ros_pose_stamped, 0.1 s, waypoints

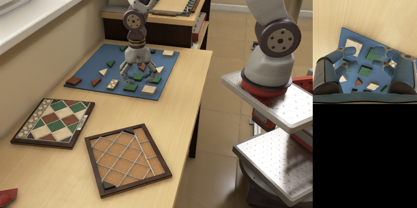R 688 -266 58, 0 1 -100, 95 -32 0, 34, tips 19 -25 131, 18 25 131, -18 25 131, -18 -25 131. Base. Camera 1085 645 670, -37 -72 -59, -89 46 0
pose: {position: {x: 0.6881, y: -0.2662, z: 0.0581}, orientation: {x: -0.812, y: -0.584, z: -0.001, w: 0.002}}
gripper: {position: 0.0344}
thumb: {thumb_x: 0.0187, thumb_y: -0.0255, thumb_z: 0.1309}
index: {index_x: 0.0184, index_y: 0.0249, index_z: 0.1308}
middle: {middle_x: -0.0184, middle_y: 0.0248, middle_z: 0.1309}
ring: {ring_x: -0.0184, ring_y: -0.0250, ring_z: 0.1306}
base: {forward: 0.0000, left: 0.0000, turn_left: 0.000}

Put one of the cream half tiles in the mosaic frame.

pose: {position: {x: 0.6596, y: -0.3123, z: 0.0581}, orientation: {x: -0.868, y: -0.496, z: -0.001, w: 0.002}}
gripper: {position: 0.0340}
thumb: {thumb_x: 0.0187, thumb_y: -0.0262, thumb_z: 0.1324}
index: {index_x: 0.0184, index_y: 0.0247, index_z: 0.1307}
middle: {middle_x: -0.0184, middle_y: 0.0249, middle_z: 0.1308}
ring: {ring_x: -0.0184, ring_y: -0.0251, ring_z: 0.1305}
base: {forward: 0.0000, left: -0.0001, turn_left: 0.000}
